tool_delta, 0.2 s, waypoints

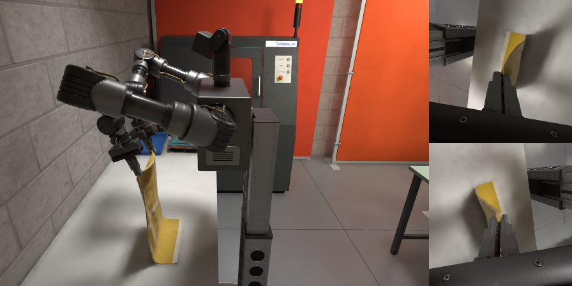R -278 544 1200, 36 93 -1, 93 -36 -1, 4. L -280 519 948, 36 93 0, -93 36 1, 1. Base. Camera 934, 0 39 92, 100 -1 0

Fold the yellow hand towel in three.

R499469514504500500497 L500531514496500500499 B500500500
